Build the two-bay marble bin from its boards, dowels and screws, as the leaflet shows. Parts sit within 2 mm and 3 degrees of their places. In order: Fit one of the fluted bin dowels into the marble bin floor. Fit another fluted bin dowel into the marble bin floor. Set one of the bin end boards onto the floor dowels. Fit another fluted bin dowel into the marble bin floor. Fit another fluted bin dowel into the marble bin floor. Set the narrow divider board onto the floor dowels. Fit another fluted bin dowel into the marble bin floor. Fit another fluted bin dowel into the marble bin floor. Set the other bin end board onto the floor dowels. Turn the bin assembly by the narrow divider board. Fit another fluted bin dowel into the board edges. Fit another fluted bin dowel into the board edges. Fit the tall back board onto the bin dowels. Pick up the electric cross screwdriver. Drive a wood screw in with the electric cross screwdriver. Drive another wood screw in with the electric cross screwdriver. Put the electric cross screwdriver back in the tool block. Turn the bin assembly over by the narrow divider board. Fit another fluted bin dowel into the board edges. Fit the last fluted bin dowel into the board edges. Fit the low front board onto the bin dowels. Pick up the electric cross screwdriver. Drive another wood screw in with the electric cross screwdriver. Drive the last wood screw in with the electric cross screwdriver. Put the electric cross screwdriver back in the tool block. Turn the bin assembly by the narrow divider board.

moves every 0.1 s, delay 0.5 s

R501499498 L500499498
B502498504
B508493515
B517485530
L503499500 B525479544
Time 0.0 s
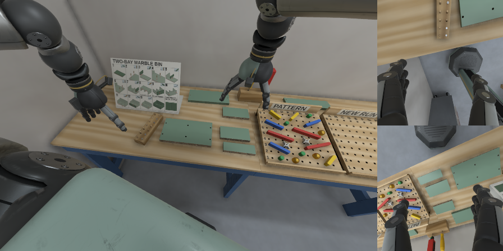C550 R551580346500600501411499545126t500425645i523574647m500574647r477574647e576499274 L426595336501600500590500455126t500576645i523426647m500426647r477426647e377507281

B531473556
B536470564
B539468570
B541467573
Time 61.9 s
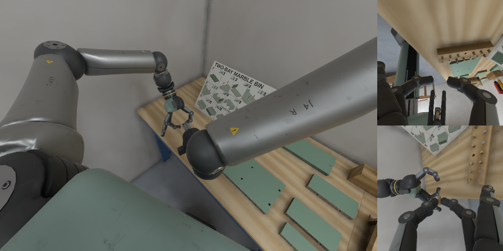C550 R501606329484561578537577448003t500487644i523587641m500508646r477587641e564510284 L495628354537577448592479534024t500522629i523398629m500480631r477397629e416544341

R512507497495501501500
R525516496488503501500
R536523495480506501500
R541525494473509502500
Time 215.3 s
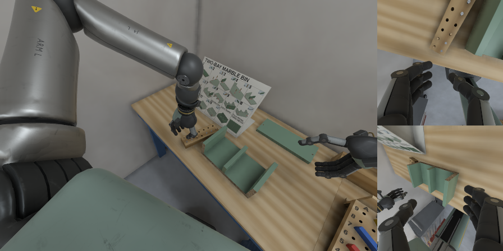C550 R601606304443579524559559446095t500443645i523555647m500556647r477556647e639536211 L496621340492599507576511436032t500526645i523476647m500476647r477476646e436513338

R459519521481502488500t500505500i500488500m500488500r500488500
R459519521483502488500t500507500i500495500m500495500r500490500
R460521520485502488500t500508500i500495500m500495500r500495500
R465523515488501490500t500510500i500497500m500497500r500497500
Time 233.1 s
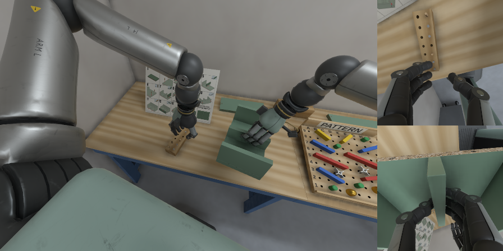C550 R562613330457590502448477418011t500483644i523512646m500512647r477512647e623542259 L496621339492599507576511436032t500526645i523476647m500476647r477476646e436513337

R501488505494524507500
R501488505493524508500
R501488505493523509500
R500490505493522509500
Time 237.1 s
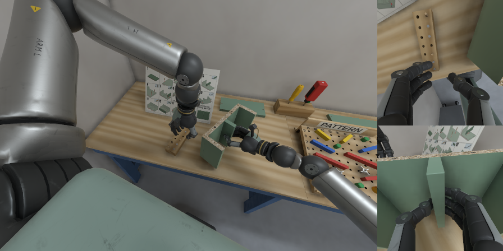C550 R550633345438537569574498567011t500483645i523512646m500512647r477512646e624600226 L496621339492599507576511436032t500526645i523476647m500476647r477476646e436513337

hold
hold
Rr500480490
hold
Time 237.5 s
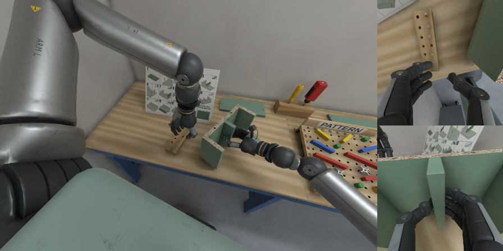C550 R550635346438536569574498568011t500483645i523512646m500512647r477512646e623601226 L496621339492599507576511436032t500526645i523476647m500476647r477476646e436513337

hold
hold
hold
R499496499
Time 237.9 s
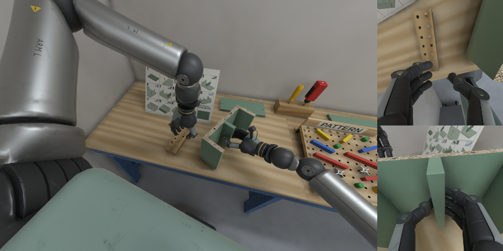C550 R549636346438536569574498567011t500483645i523512646m500512647r477512646e623601226 L496621339492599507576511436032t500526645i523476647m500476647r477476646e436513337

Re501497503
hold
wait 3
R500498499
R500500499
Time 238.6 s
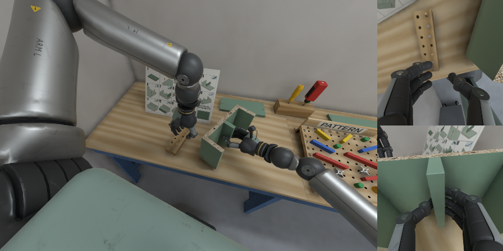C550 R549636346438536569574498567011t500483645i523512646m500512647r477512646e623600226 L496621339492599507576511436032t500526645i523476647m500476647r477476646e436513337

R500502498
R500502498
R500502499
R500502499
R499502498
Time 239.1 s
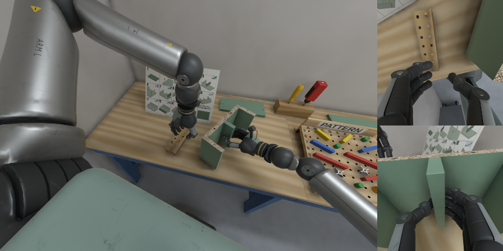C550 R549636346438536569574498567011t500483645i523512646m500512647r477512646e623600226 L496621339492599507576511436032t500526645i523476647m500476647r477476646e436513337

R500502498
R500504498
R500497498
hold
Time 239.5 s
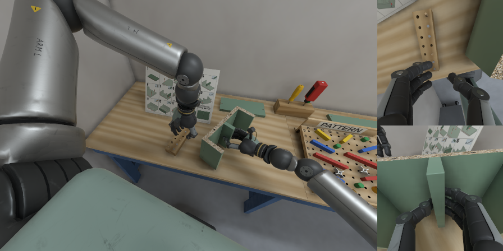C550 R549638346438536570574498567011t500483645i523512646m500512647r477512646e623601226 L496621339492599507576511436032t500526645i523476647m500476647r477476646e436513337

hold
hold
hold
hold
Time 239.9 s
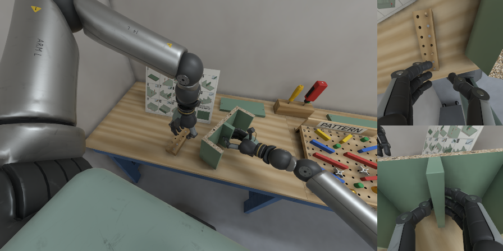C550 R550638346438535570574497567011t500483645i523512646m500512647r477512646e623602226 L496621339492599507576511436032t500526645i523476647m500476647r477476646e437513337

Lt500502501i500496501m500498501r500496501
Lt500514504i500483503m500486503r500481504
Lt500528505i500453500m500468504r500452500
Lt500541501i500438491m500457500r500438491
Lt500538498i500443484m500462497r500444484
Li500462481r500463481
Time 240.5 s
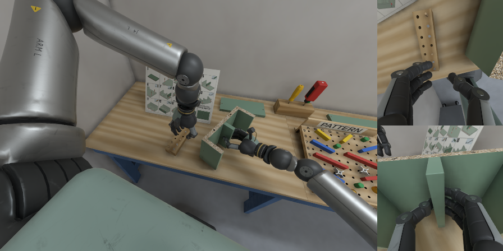C550 R549638346438536569574498567011t500483645i523512646m500512647r477512646e623601226 L496621339492599507576511436033t500526645i523475647m500476647r477476647e437513337

Lt500516496
Lr500490492
Lt500505498i500495496
R500499499t500519492i500489495m500488495r500490496 L498499499t500500499m500503500
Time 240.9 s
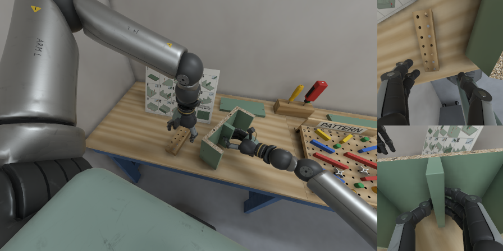C550 R549638346438536569574498567011t500483645i523512646m500512647r477512646e623601226 L496621339492599507576511436106t500559649i523418643m500436650r477418643e437513337

R500500499500500501500t500501500i500499500m500499500r500499500 L496499500500498500500t500495499m500507499
Rt500499500i500501500m500501500r500501500 L493500502500496499500t500491499m500510499
R499500499500500500500 L491500503500495499500t500489499m500510499
Rt500500499i500501500m500501500r500501500 L490500503500495499500t500490500m500510500
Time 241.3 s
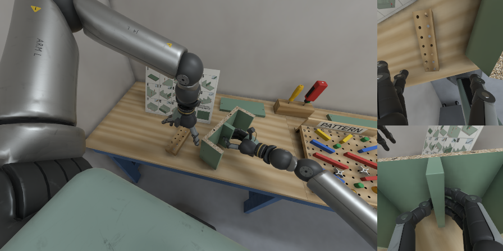C550 R549638346438536569574498567011t500483645i523512646m500512647r477512646e623601226 L496621339492599507576511436126t500573646i523400631m500426647r477399630e436513337

Ri500501500 L490501503500494499500t500492500m500510500
R503497495t500496500i500505500m500505500r500505500 L491501503500494499500t500493500m500511500
R510492488t500491500i500511500m500513499r500512500 L492501503500494499500t500494500m500512500
R518487479t500489500i500511500m500514499r500513500 L493501502500494499500t500494500m500512500
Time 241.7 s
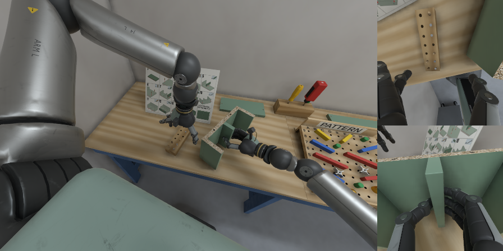C550 R550638346437535570574498567015t500480645i523513646m500513647r477513646e623601226 L494621340492599507578510439115t500568645i523398630m500435647r477397629e434513337

R524482473t500493500m500509500r500509500 L493501501500494499500t500493499m500512500
R523482474t500498500r500504500 L493501501500494499500t500492499m500512500
R515487483t500501500 L494502501500494499500t500491500m500512500
R507493491 L494503502500494499500t500491500m500512500
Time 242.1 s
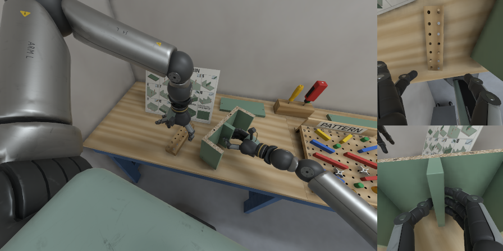C550 R551637344438536570574498567023t500477645i523517646m500518647r477518646e624600224 L490622342493600506584509447091t500558645i523398630m500449647r477397629e429515337

Rm500499500 L494503503500494499500t500491500m500512500
R500499499 L494502502500494499500t500491500m500512500
L494502501500494499500t500491500m500512500
L494503501499494499500t500490500m500505500
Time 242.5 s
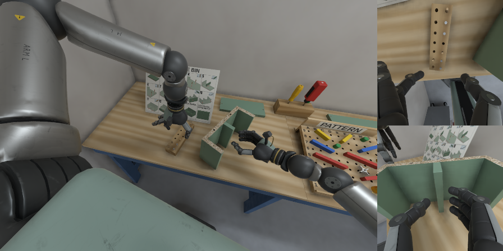C550 R560630334438536570574498567038t500471645i523525647m500527647r477526647e630594214 L487622344494600505589507455070t500550645i523398630m500463647r477397629e425517337

L495504501499494499500t500489500m500505500
L495504502500494499500t500488500m500504500
L495504502500494499500t500488500
L496504501500494499500t500488500
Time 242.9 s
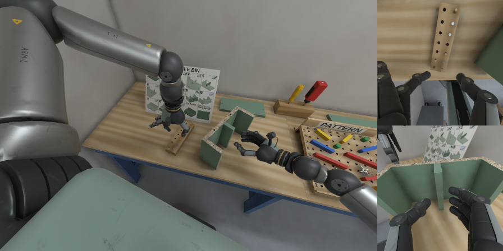C550 R561630333438536569574498567037t500472645i523526647m500526647r477526647e630593212 L485624345495600504592506462050t500542645i523398630m500475647r477397629e422518336

L496504500500494499500t500496499m500508498
L496505500500494499500t500485495i500502501m500523490r500503503
L496506500500495499500t500498500i500499499m500499500r500500499
L497506501499494499500t500498500m500499501r500500499
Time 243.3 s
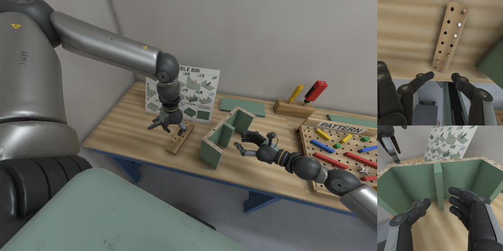C550 R561630333438536569574498567036t500472645i523526647m500526647r477526647e630593212 L483626346497600503596504471030t500529645i523398630m500482647r477397629e419521336

L497506501499494499500t500501502m500487505e496511502
L497506500500494500500r500498499e496513503
L497507500500494500500r500500501e498511503
L498507500500494499500r500500501e499505501
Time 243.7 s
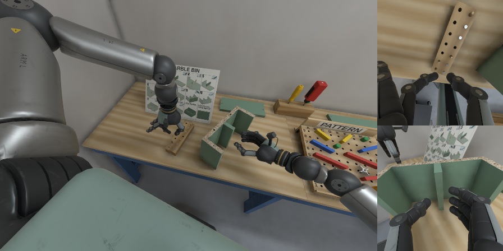C550 R561630334438536569574498567036t500472645i523526647m500526647r477526647e630593212 L481629346498600502598503480005t500518643i523401632m500496642r477399631e417523336

L498508500500494499500i500498498r500501501e499505501
L498509499499494499500
L499510500499494499500
L499510500500496500500r500499498
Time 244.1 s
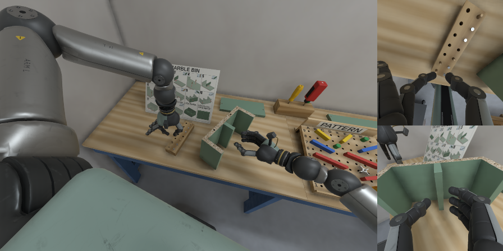C550 R561630334438536569574498567036t500472645i523526647m500526647r477526647e630593212 L480632347498600501599502489018t500519645i523399631m500484647r477397628e415528337

L499508499500498500500i500497497
L500507499r500497497e498509502
L500504499500499499500e499513502
L499502499r500496496
